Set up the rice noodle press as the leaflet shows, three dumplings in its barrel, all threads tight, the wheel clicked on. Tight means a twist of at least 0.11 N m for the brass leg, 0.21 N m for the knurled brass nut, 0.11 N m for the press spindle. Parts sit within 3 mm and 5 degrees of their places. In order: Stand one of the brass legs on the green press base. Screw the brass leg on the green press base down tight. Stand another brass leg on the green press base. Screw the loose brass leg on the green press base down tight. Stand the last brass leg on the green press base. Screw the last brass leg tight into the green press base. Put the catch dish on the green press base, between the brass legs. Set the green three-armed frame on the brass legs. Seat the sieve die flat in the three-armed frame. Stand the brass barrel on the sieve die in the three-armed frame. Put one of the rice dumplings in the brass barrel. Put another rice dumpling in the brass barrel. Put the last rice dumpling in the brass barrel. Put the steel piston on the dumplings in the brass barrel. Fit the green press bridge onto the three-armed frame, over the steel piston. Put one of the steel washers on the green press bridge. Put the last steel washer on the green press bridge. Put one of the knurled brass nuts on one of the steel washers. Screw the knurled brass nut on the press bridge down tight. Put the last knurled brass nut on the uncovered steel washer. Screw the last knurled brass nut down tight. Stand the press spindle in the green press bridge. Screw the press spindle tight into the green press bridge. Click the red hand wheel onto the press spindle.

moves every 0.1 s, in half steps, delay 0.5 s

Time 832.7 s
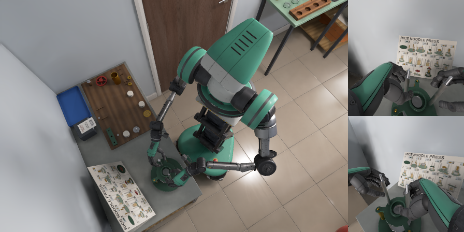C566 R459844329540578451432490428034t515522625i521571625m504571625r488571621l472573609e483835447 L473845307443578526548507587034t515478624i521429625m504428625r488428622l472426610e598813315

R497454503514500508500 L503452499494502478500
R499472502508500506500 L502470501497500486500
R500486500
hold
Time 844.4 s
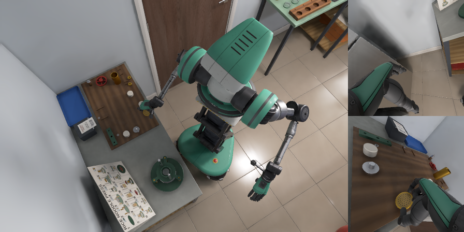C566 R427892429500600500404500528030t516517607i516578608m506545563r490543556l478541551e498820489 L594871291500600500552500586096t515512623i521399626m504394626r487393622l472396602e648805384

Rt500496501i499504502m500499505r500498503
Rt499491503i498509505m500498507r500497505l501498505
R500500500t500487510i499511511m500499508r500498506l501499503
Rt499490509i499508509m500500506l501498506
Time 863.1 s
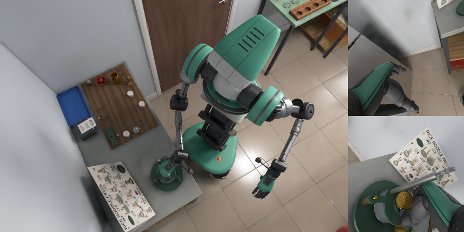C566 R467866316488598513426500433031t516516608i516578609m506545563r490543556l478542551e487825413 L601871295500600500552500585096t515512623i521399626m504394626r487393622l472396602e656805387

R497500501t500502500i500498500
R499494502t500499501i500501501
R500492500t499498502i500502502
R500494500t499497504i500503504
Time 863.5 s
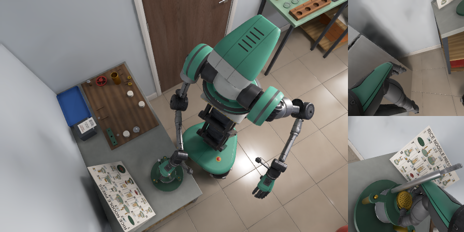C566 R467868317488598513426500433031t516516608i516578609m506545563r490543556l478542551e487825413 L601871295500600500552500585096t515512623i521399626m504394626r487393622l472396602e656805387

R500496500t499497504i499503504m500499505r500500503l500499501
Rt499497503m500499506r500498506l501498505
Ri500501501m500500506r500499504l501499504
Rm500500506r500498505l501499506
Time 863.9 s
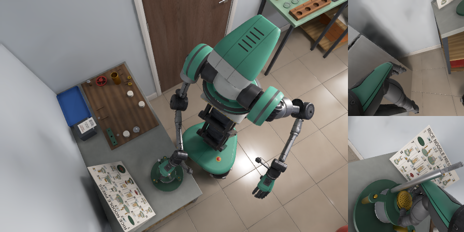C566 R466868317488598513426500433032t516515609i516579610m506545563r490543556l478541551e487825414 L601871295500600500552500585096t515512623i521399626m504394626r487393622l472396602e656805387

R500498500i500501500m500499505r500498503
R500488500m500499504r500498503l500499504
R500472500r500500502l500500502
R500452500m500500501r500500502
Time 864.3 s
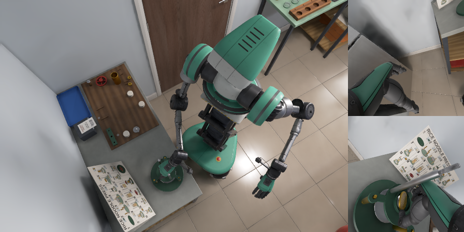C566 R466867317488598513426500433037t515512613i515582614m506544568r490542561l478540554e487825414 L601871295500600500552500585096t515512623i521399626m504394626r487393622l472396602e656805387

R501434498m500500501
R501438498e485488489
R500452500
R500472500
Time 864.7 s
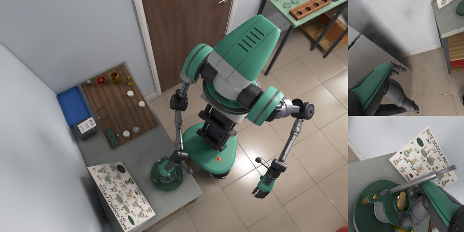C566 R466865317488598513426500433037t515511613i515583614m506543573r490540564l478539559e487825413 L601871295500600500552500585096t515512623i521399626m504394626r487393622l472396602e656805387

hold
hold
hold
hold
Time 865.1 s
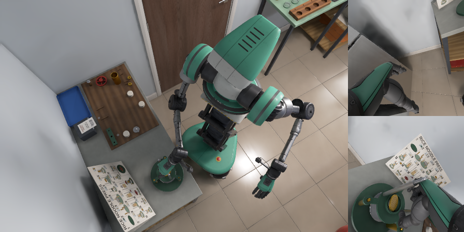C566 R466853317488598513426500433037t515511613i515583614m506543574r490540566l478539559e484823412 L601871295500600500552500585096t515512623i521399626m504394626r487393622l472396602e656805387

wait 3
R497500503501494503500t501505494i501495494
R494500504505488504500
R493502506508482508500i501495495
R492504508509478510500t500503498i500496499
R492506510508474512500t500504499i500496500
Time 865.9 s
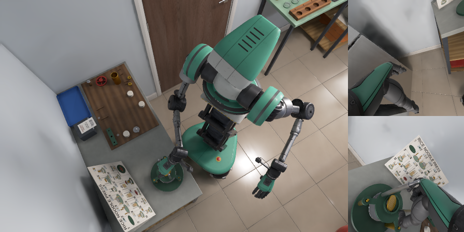C566 R467851317488598513426500433037t515511613i515583614m506543574r490540566l478539559e484823411 L601871295500600500552500585096t515512623i521399626m504394626r487393622l472396602e656805387

R490506509508474512500t501505499i501495500
R490506509510474513500t501505500i501495500
R491504507508474512500t501503500i501495500
R493504506507480509500t500502500i500495500
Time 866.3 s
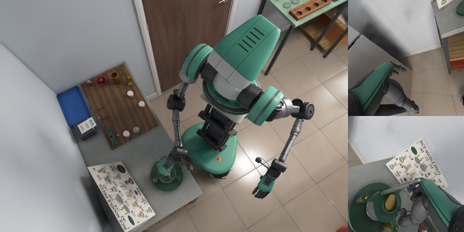C566 R465851318482597515434499425029t516516607i516577608m506543574r490540566l478539559e482823413 L601871295500600500552500585096t515512623i521399626m504394626r487393622l472396602e656805387

R495504507506488507500i500495500
Rt500502500i500495500
R500500500500498500500t501504500i501495500
Rt501504500i501495500
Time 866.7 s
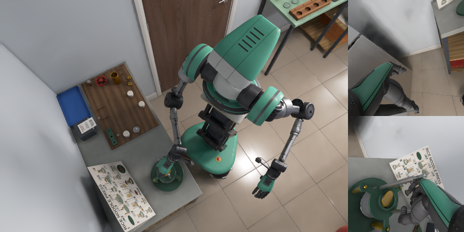C566 R463852320469594517450499414021t516521607i517571608m506543574r490540566l478539559e478822417 L601871295500600500552500585096t515512623i521399626m504394626r487393622l472396602e656805387

Rt501504500i501495500
Rt500504500i500495500
Rt500504500i500495500
Rt500504500
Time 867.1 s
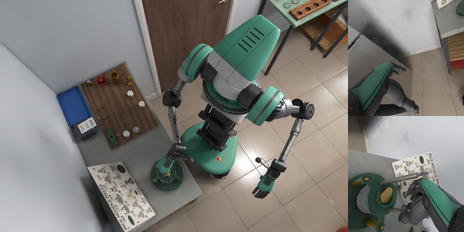C566 R462853321464592517457500410016t516524607i517565608m506543574r490540566l478539559e477822418 L601871295500600500552500585096t515512623i521399626m504394626r487393622l472396602e656805387

Rt500504500
Rt500504500
Rt500504500
Rt500504500
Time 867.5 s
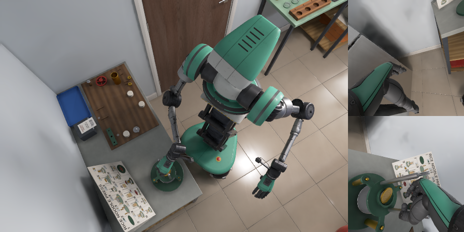C566 R462853320464592517457500410008t517529607i518559608m506543574r490540566l478539559e477822418 L601871295500600500552500585096t515512623i521399626m504394626r487393622l472396602e656805387

Rt500500499i500499499
R500502500t501501498i501496498m500500499r500500499
R503508497t500502500i500499500m500501500r500500501
R509516493t500501499i500498499m500500499r500501500
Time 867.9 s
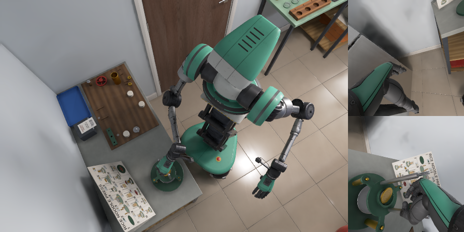C566 R462853320464592517457500410002t517534607i518557608m506543574r490540566l478539559e477822418 L601871295500600500552500585096t515512623i521399626m504394626r487393622l472396602e656805387

R514524488t500500501i500501501m500500501r500500501
R517528485t500501500
R520528482
R523530481
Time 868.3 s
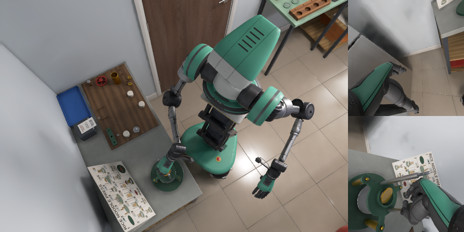C566 R462854320464592517457500410000t518536606i519555607m506543574r490540565l478539559e477822418 L601871295500600500552500585096t515512623i521399626m504394626r487393622l472396602e656805387

R526532480
R526528480
R520524482
R519524486
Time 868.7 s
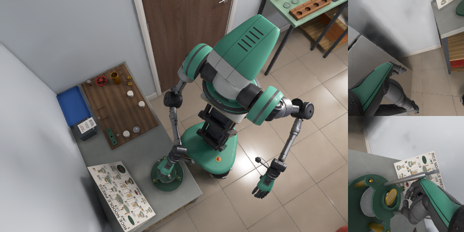C566 R463859318466593516456499410000t518537606i519556608m506543574r490540566l478539559e479823417 L601870295500600500552500585096t515512623i521399626m504394626r487393622l472396602e656805387

R517524485
R515522485i499501499
R515520485
R515520485
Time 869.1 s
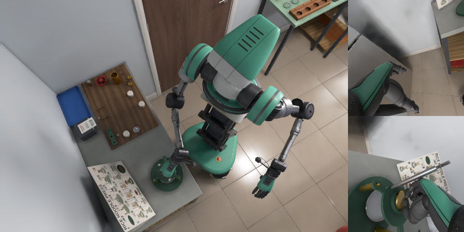C566 R466864316466593514456498410000t518538606i519556608m506543574r490540566l478539559e482824416 L601870296500600500552500585096t515512623i521399626m504394626r487393622l472396602e656805387

R512520486
R512518488t501499501
R511516489t500501500i500498500m500500499r500500499
R508516490t501504499i501496499m500500497r500500497l501500498
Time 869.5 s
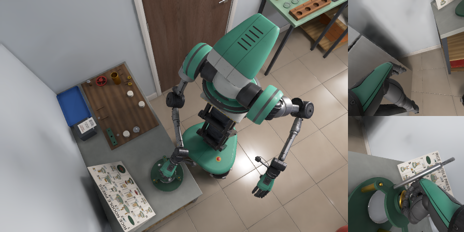C566 R466867316467594511456495410000t517538606i519557607m506543574r490540566l478539559e482825417 L601870296500600500552500585096t515512623i521399626m504394626r487393622l472396602e656805387

R508516492t501505498i501495498
R508512492m500500497r500500497l501501497
R508502492m500500497r500500497
R505492493t500501500i500499501m500500497r500500497l501500498
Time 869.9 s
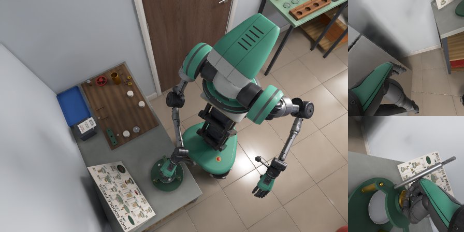C566 R466867316467594511456495410000t517538605i519557607m506544574r490540566l478539559e482825417 L601870296500600500552500585096t515512623i521399626m504394626r487393622l472396602e656805387

R502480494t500496502i499503503m500499503r500500502l500499503
R499466497i499504503r500499503
R495458502r500500502l500499503e483486493
R490458509m500501502r500500502l500500502
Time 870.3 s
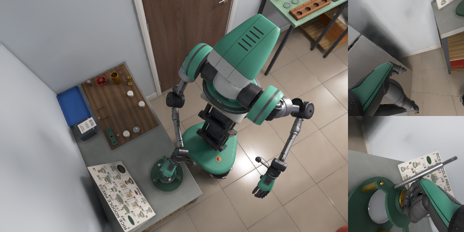C566 R466867317466593512457496410000t518542604i519554606m506544571r490540563l479540556e482825417 L601870296500600500552500585096t515512623i521399626m504394626r487393622l472396602e656805387

R487458510l500500501
R487462510
R491466507i500499499
R494476504
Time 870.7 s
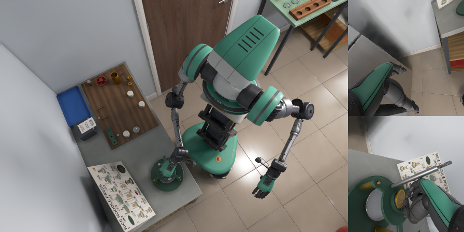C566 R465862318465592515457499410000t518538606i518557609m507543573r490539564l479539559e480824417 L601871295500600500552500585096t515512623i521399626m504394626r487393622l472396602e656805387

hold
hold
hold
hold
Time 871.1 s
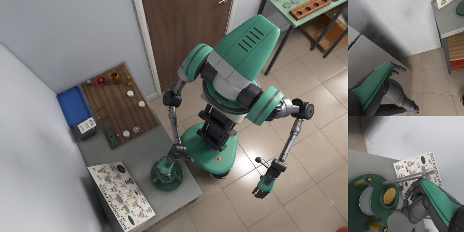C566 R462854320465592516457499410000t518538606i518557609m507543574r490540566l479539560e477822418 L601871295500600500552500585096t515512623i521399626m504394626r487393622l472396602e656805387

R500498500
R500490500
R500478500
R500470500
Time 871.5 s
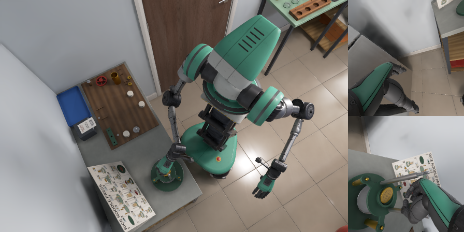C566 R462853321464592517457500410000t518538606i518557608m507543574r490540566l479539560e476822418 L601871295500600500552500585096t515512623i521399626m504394626r487393622l472396602e656805387

R500466500
R500468500
R500476500
R500488500
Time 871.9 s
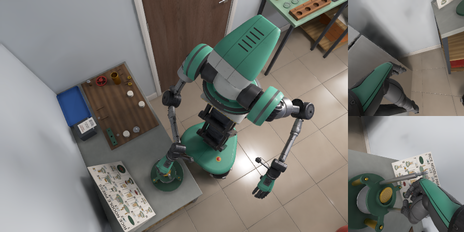C566 R462851321464592517457500410000t518538606i518557608m507543574r490540566l479539560e476822418 L601871295500600500552500585096t515512623i521399626m504394626r487393622l472396602e656805387

R500496500
hold
hold
hold
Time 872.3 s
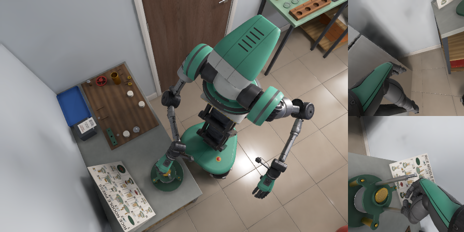C566 R462844321464592517457500410000t518538606i518557608m507543574r490540566l479539560e475820417 L601871295500600500552500585096t515512623i521399626m504394626r487393622l472396602e656805387

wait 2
R501504498498500495500
R504510495496500490500
R507518494493500486500
R508524492491500481500
R508528492490500478500
R508526490490500478500e495502511
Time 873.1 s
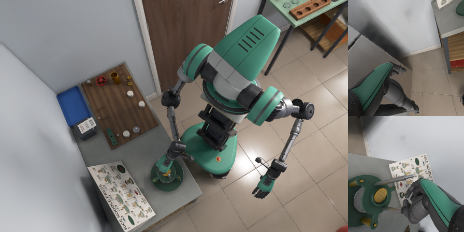C566 R462844321465592516457500410000t518538606i518557608m507543574r490540566l479539560e475820417 L601871295500600500552500585096t515512623i521399626m504394626r487393622l472396602e656805387

R507522494492500484500e492498510
R502512494494500489500
R503508497
hold
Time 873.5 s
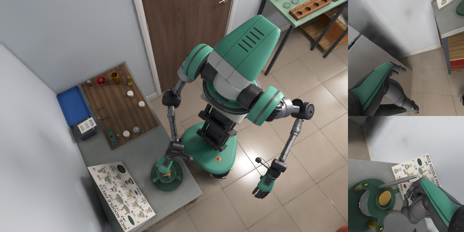C566 R464849319476597511457500410000t518538606i518557608m507543574r490540566l479539560e477822418 L601871295500600500552500585096t515512623i521399626m504394626r487393622l472396602e656805387

hold
hold
hold
hold
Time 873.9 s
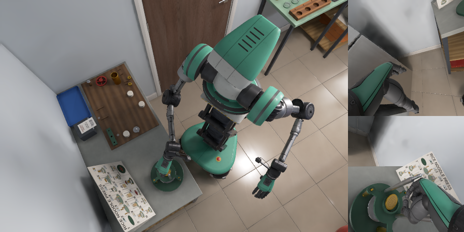C566 R465853317487599506458500409000t518538606i518557608m507543574r490540566l479539560e476822420 L601871295500600500552500585096t515512623i521399626m504394626r487393622l472396602e656805387

hold
R501508498
R502516494
R506526492
R508530490
R508534490
R511534489
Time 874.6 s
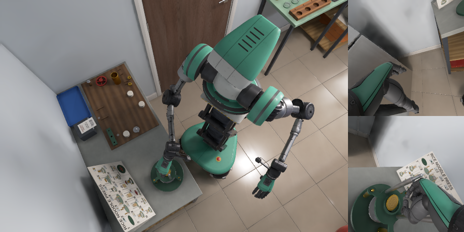C566 R465853317487599506458500409000t518538606i518557608m507543574r490540566l479539560e476823420 L601871295500600500552500585096t515512623i521399626m504394626r487393622l472396602e656805387

R514534488
R514532486
R515524489
R514518493
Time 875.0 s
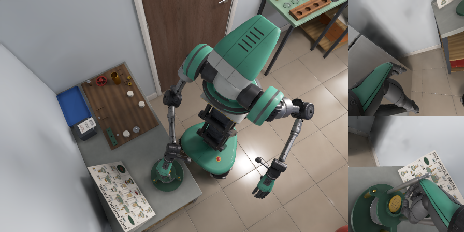C566 R466859315488599506457500410000t518538606i518557608m507543574r490540566l479539560e478823419 L601871295500600500552500585096t515512623i521399626m504394626r487393622l472396602e656805387

R516516494
R515514495
R515512495
R512510496
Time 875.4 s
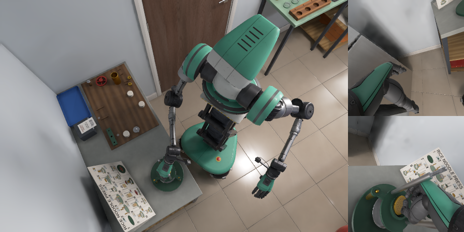C566 R466865314489599505456500410000t518538606i518557608m507543574r490540566l479539560e480824418 L601870295500600500552500585096t515512623i521399626m504394626r487393622l472396602e656805387

R512506498
R510504502i500499500
R509504504
R507504503
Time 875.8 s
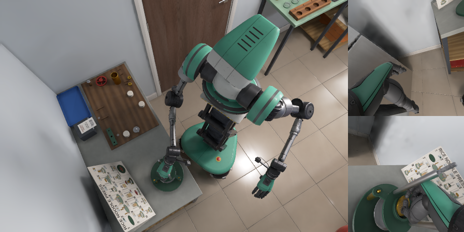C566 R466868313490599504456499410000t518538606i518557608m507543574r490540566l479539560e480824419 L601870295500600500552500585096t515512623i521399626m504394626r487393622l472396602e656805387

R507500503
R507494503
R506484502
R506472500
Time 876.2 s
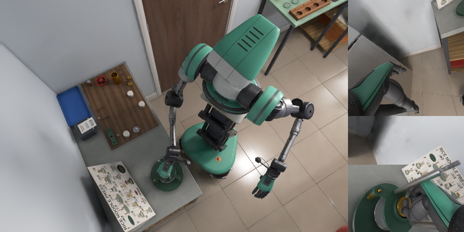C566 R466869314490599504457500410000t518538606i519556608m507543574r490540566l479539560e480825419 L601871295500600500552500585096t515512623i521399626m504394626r487393622l472396602e656805387

R504460502
R501454503
R498454504
R498454506
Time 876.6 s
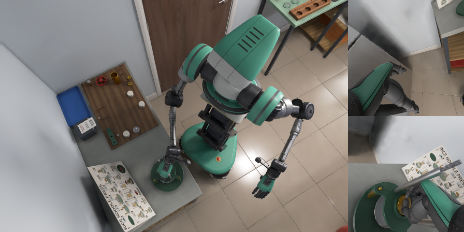C566 R466868315489599506457500410000t518538606i519556608m507543574r490540566l479539560e480825420 L601871295500600500552500585096t515512623i521399626m504394626r487393622l472396602e656805387

R498460506
R496470505
R497484503
hold
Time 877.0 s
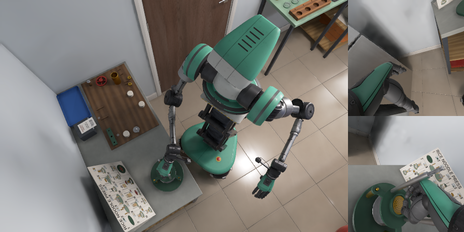C566 R466861316488599506457500410000t518538606i519556608m507543574r490540566l479539560e478824420 L601871295500600500552500585096t515512623i521399626m504394626r487393622l472396602e656805387

hold
hold
hold
hold
